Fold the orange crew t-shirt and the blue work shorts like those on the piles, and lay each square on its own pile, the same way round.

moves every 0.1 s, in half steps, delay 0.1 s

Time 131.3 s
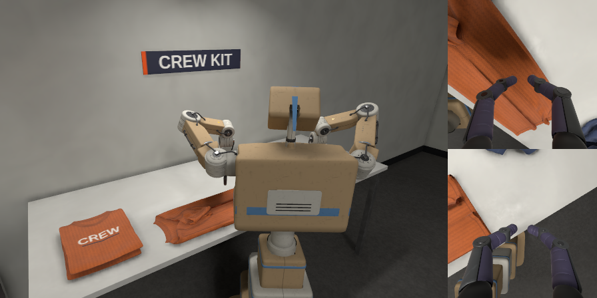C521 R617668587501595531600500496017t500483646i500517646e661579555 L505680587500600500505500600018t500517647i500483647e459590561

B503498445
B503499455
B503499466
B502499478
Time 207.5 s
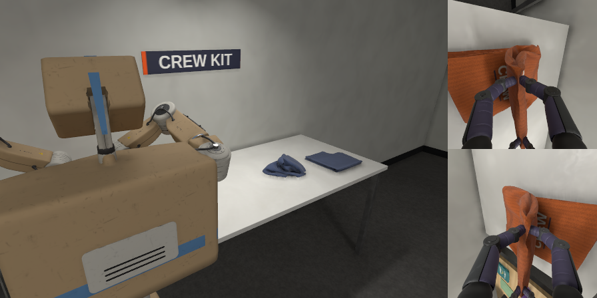C521 R392654499466580549546559434001t500499644i500517645e450565489 L351654470466580549455440566002t500501645i500483645e339564415

R515526472e492512497 L517528472495500495500
R517526472494500497500e490516497 L517526472494500497500
R519528472495500495500 L519526472495500495500
R519528472495500495500 L519526472495500495500
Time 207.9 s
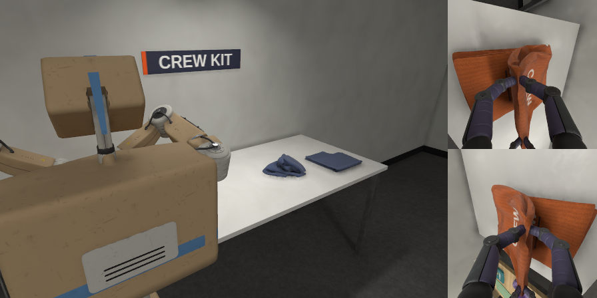C521 R395660493468583546547556432001t500499644i500517645e448567488 L354660465468583546453444568002t500501645i500483645e339567416

R519528472495500495500 L517528472495498495500
R517528472495500495500 L517528472494500497500e507516507
R517526474494500497500 L517528472494500497500
R519528474494500497500 L519528472494500497500
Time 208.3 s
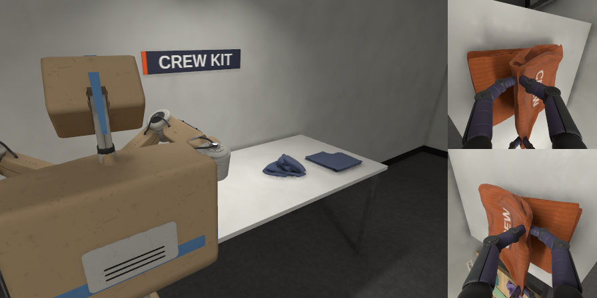C521 R398666488471585543549552430001t500499644i500517645e446571488 L357666460470585543451448570002t500501645i500483645e340571417

R519528474495500495500 L519528472495500495500
R517528474495500495500 L517528474495500495500
R515528474495500495500 L515530474495500495500
R515530474494500497500 L515530476494500497500
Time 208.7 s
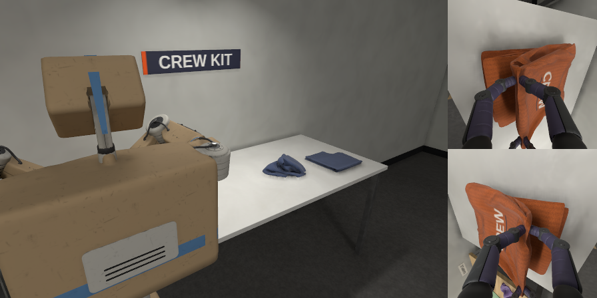C521 R402673483473588540550548428001t500499644i500517645e445576487 L361673455473588540450452572002t500501645i500483645e341575418

R517530476494500497500 L517530476494500497500
R517532476494500497500 L517530476494500497500
R515532476496500498500 L517532476496500496500
R515532476496500498500 L515532478496500496500
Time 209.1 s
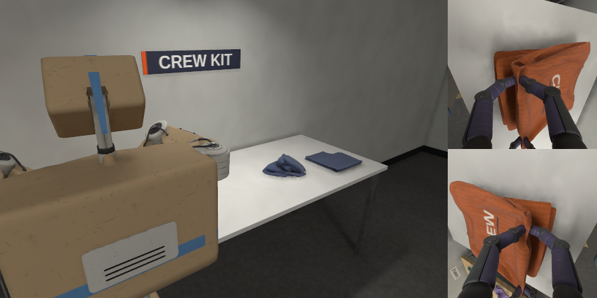C521 R405680478475590536551544426001t500499644i500517645e444581487 L364680450475590536449456574002t500501645i500483645e342581419

R514530480496500498500 L512530479496500498500
R512526481496500496500 L512526481496500498500
R510520485496498498500 L510520485496500498500
R507512489 L507514489
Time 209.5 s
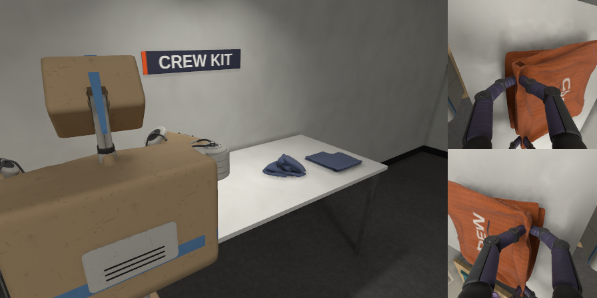C521 R407686475477591534552541425001t500499644i500517645e443587486 L366686446477591534448459575002t500501645i500483645e343586419

R505506493498500500500
hold
hold
hold
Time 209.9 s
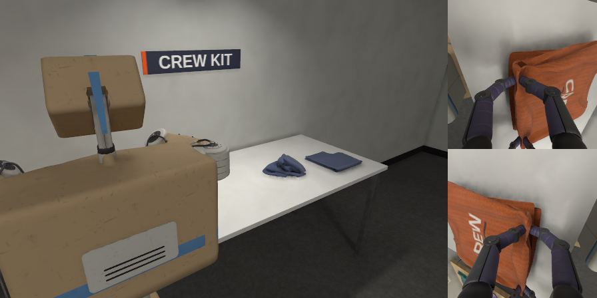C521 R408688474477592533552540425001t500499644i500517645e443588486 L367688446477591533448459575002t500501645i500482645e343588419

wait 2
R502498498 L500498496
Rt500519488i500468483 L503498494t500480487i500533483
R505498495t500502496i500482493 L505498493t500497495i500518493
R507498491502500500500t500485501i500499500 L505498491t500515501i500502500
R507500489t500480502i500505501 L507500491t500520501i500496501
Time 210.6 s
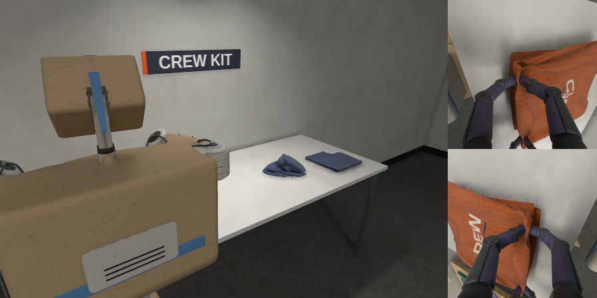C521 R408688473477592533552540425002t500497644i500516645e444588486 L367688445477591533448459575003t500504644i500484645e344588419

R507500491t500480502i500508502 L507500491t500520502i500493502
R507500493t500488501 L505498491t500511501
R505498495t500497500i500503501 L505498493t500503500i500497501
R503498494t500502500 L505498493t500499500
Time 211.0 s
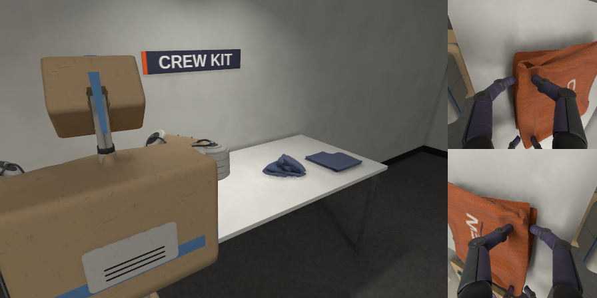C521 R409688472477591534552541425029t500476646i500522647e443589485 L368688443477591533448459575028t500524646i500479647e344589419

Ri500499500 Lt500498500
R502498496
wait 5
R500498500
hold
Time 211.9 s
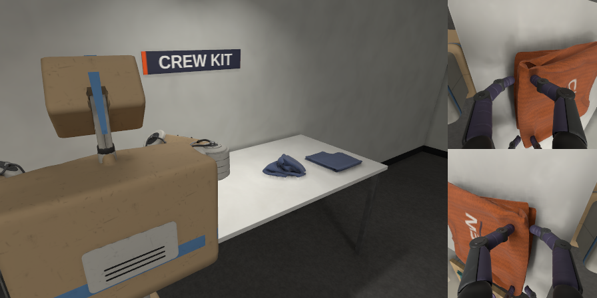C521 R409689471477591534552541425026t500478646i500521647e442589484 L368688443477591533448459575027t500522646i500479647e345589420

hold
hold
R504476496t500488500i500512500e496478500 L502478496t500512500i500488500e502478502
R505452495t500476500i500524500 L503454494t500524500i500476500
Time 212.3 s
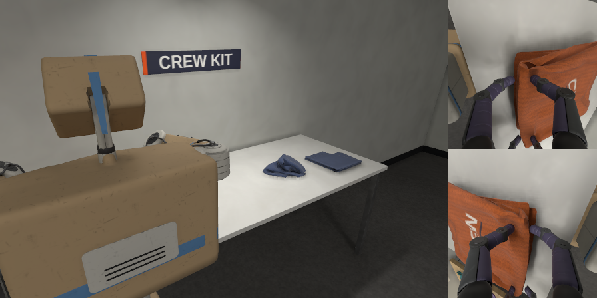C521 R409688472477591534552541425026t500478646i500521647e443589485 L368688443477591533448460575027t500522646i500478647e345589420

R503428494t500475500i500525500 L502426496498500500500t500524500i500475500
R500412498498500498500t500484500 L502412498496500498500
R497404508493502495500e524416517 L495404505493500495500e480406484
R494402517489502493500e535400514 L488404513491500495500t500502500e473394473
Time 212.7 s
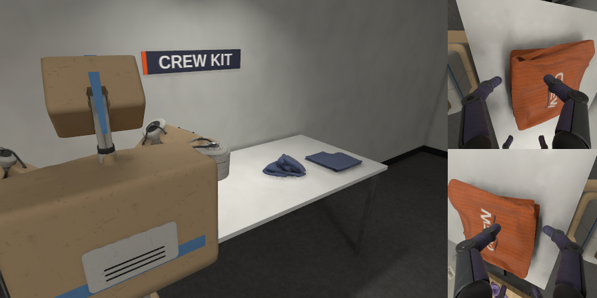C521 R410674471477592533552540425076t500453646i500546647e442579485 L369674442478592532448461576076t500547646i500454647e344578420

R491406527489502491500e545404515 L479406522489500493500e466406462
R488410535489500491500e550424516 L472410529489500493500
R482416546487502492500e554442518 L465416538487502492500
R482424552487502492500 L459422541489502493500
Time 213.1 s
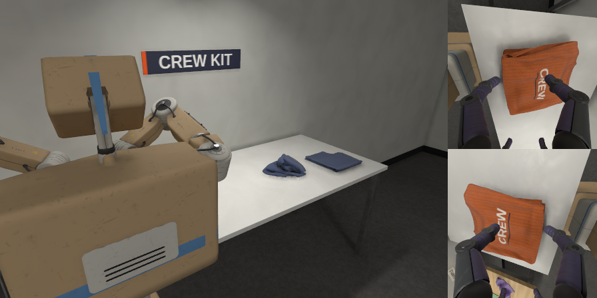C521 R408655477483595526554531421079t500452646i500547647e450560488 L364655447483595525446469579079t500548646i500452647e338559413

R481428560489502493500 L454428547491502493500
R479434560491500493500 L452434549491500493500
R479442560493500495500 L454442549491500495500
R481450556493502495500 L456450545493500495500
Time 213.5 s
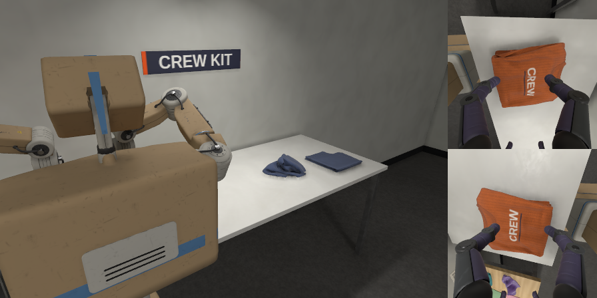C521 R403642489488598518554522419079t500452646i500547647e459552490 L354642457488598518446478581079t500548646i500452647e333552406

R484462547 L466462536494502497500
R488474531498500498500 L475474525
R496486516 L488486513500500500500
R502492504500500500500
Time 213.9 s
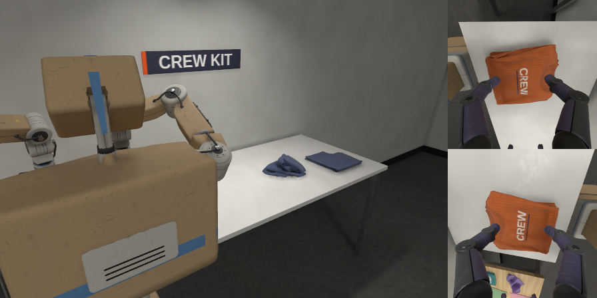C521 R400635498490598515554517418079t500452646i500547647e459550489 L348635464490599514446483582079t500548646i500452647e335549406

R502496498
hold
R500500498
R502508498e496518502 L500506498e500516504
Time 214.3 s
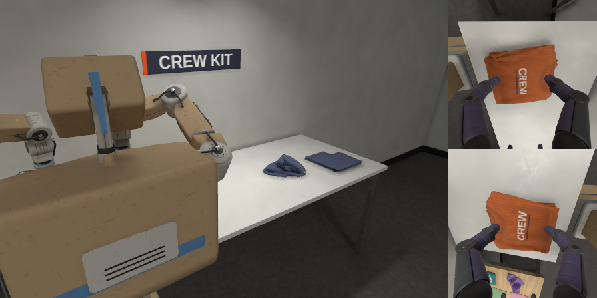C521 R400635499490598515554517418079t500452646i500547647e459549489 L348635464490598515446483582079t500548646i500452647e335549406

R502520498e495538507 L500520496e495538505
R502536498e497560510 L500536496e491560507
R502548498e495572511 L502550498e491572509
R502558496e495578511 L502558498e491578511
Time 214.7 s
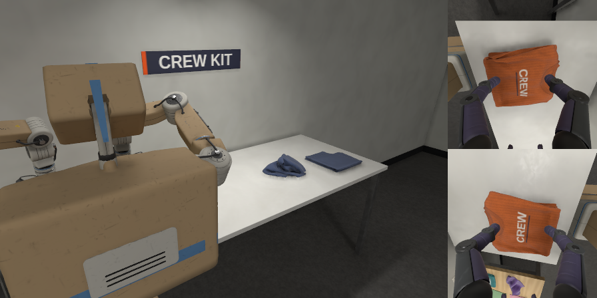C521 R400641499490598515554518418079t500452646i500547647e459556490 L348641464490598515446482582079t500548646i500452647e334556407

R502550496e493568507 L502550496e493568509
R502544496e493560505 L500544496e495560505
R502540498e496556504 L500540496e497556506
R502542498e494558503 L502542498e497560508
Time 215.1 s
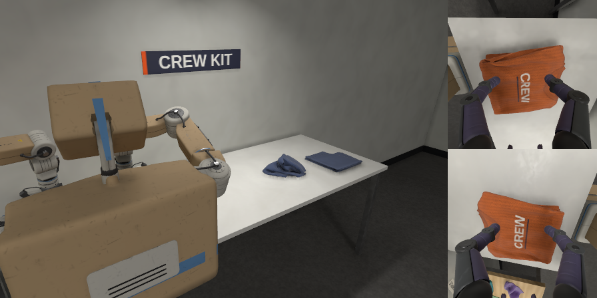C521 R400651499490598515554518418079t500452646i500547647e458569492 L347651464490598515446482582079t500548646i500452647e332569408

R502542498e493560505 L502544498e497562508
R500540498e493560505 L502540498e497558508
R502536498e494556503 L500536496e497556506
R502522496e496542502 L500522496e500544504
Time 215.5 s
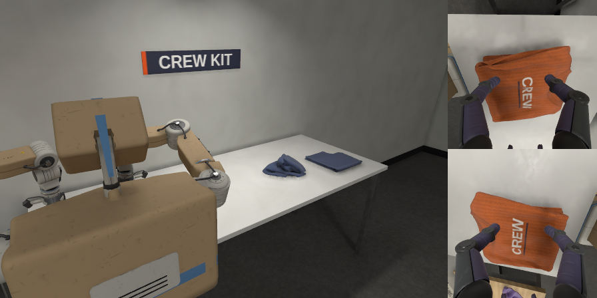C521 R400660499490598514554517418079t500452646i500547647e458581493 L348660464490598515446483582079t500548646i500452647e331581408

R502508496 Le502522502
L502498498
hold
hold
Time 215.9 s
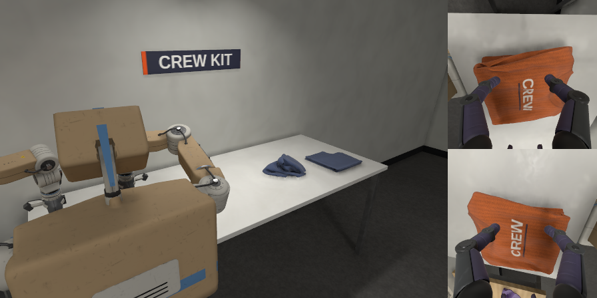C521 R400662498490598515554518418079t500452646i500547647e458586494 L348662464490598515446482582079t500548646i500452647e330586408

hold
R506500519498500502500t500508500i500493500e510496503 L482498502502500496500t500493500i500507500
R509500541495500507500t500513500i500488500e525492509 L459500507505500493500t500488500i500512500e482494484
R512500566493500511500i500488500e541486515 L434502514507500489500e473486469
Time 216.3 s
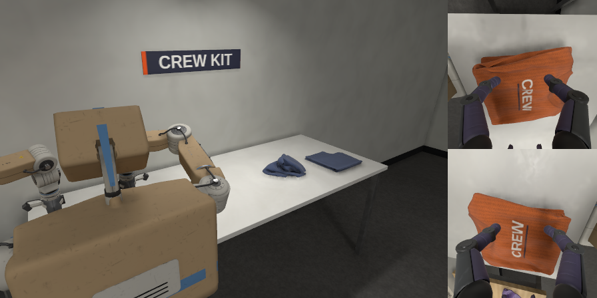C521 R401663501490599514554517418072t500456646i500545647e459586494 L345663465492598516445483582073t500545646i500455647e330586408

R515502582490502515500t500511500i500488500e544494517 L419502519510500485500t500489500i500512500e471490468
R516506588488502517500t500502500i500496500e542512521 L413506520512500483500t500497500i500503500
R517510593488500521500t500512497i500482496e540524523 L411510522514500482500t500492499i500512498
R516518584487500525500t500502500i500497500e537538525 L419518521517500478500t500495500i500505500
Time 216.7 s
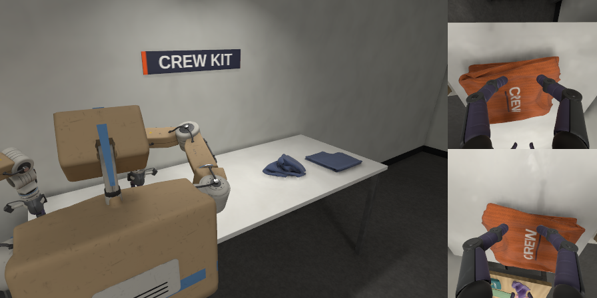C521 R403664518479598506552516416050t500467646i500533647e467585497 L329664469503598522444483581051t500534646i500466647e324585401

R515528576487502527500t500513497i500483496 L427526520519500476500i500505500
R514542572486502531500t500498501i500502501 L432540516521498474500t500491498i500513497
R513554564486502531500t500499501i500503501 L438554515523498475500t500499500i500501500
R514562556487502529500 L448562512521498476500t500501500
